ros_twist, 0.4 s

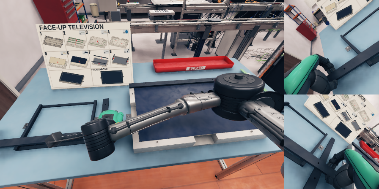R 365 80 16, 6 0 -100, 100 2 6, 21, tips 15 28 124, 24 64 126, 6 64 125, -10 42 56, -22 42 51. L 360 509 15, 5 0 -100, -100 -2 -5, 21, tips 15 -29 123, 23 -65 125, 6 -65 125, -10 -43 56, -22 -42 51. Base. Head -6 40. Camera 131 -9 444, 69 -8 -72, -10 -99 1

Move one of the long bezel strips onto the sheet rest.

right_twist: {linear: {x: 0.001, y: -0.001, z: 0.006}, angular: {x: 0.00, y: 0.00, z: -0.01}}
right_gripper: {position: 0.028}
right_thumb: {thumb_x: -0.004, thumb_y: -0.059, thumb_z: 0.015}
right_index: {index_x: 0.005, index_y: 0.042, index_z: 0.010}
right_middle: {middle_x: 0.001, middle_y: 0.028, middle_z: 0.007}
right_ring: {ring_x: 0.000, ring_y: -0.003, ring_z: 0.000}
right_little: {little_x: 0.000, little_y: 0.000, little_z: 0.000}
left_twist: {linear: {x: -0.001, y: 0.002, z: 0.005}, angular: {x: 0.00, y: 0.00, z: 0.00}}
left_gripper: {position: 0.028}
left_thumb: {thumb_x: -0.008, thumb_y: 0.050, thumb_z: 0.013}
left_index: {index_x: 0.004, index_y: -0.032, index_z: 0.006}
left_middle: {middle_x: -0.001, middle_y: -0.030, middle_z: 0.009}
left_ring: {ring_x: 0.000, ring_y: 0.000, ring_z: 0.000}
left_little: {little_x: -0.001, little_y: 0.003, little_z: 0.000}
cmd_vel: {linear: {x: 0.000, y: 0.000}, angular: {z: 0.000}}
head: {pan: 0.00, tilt: 0.00}
